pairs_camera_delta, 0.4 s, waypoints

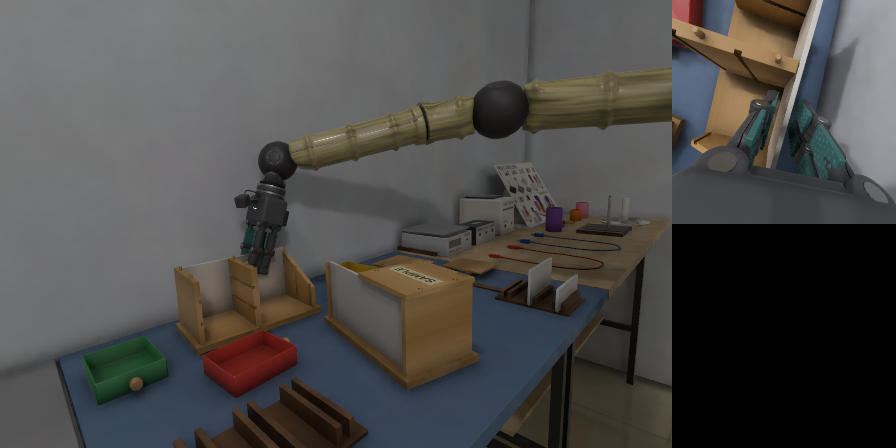R -178 86 787, -22 97 -5, -61 -10 79, 26. Base. Camera 306, -5 -99 -16

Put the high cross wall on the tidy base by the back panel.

position x=+5 y=-65 z=-13 rotation rx=+0.1 ry=+0.0 rz=+0.0 | base forward=+0 left=+0 turn_left=+0.0
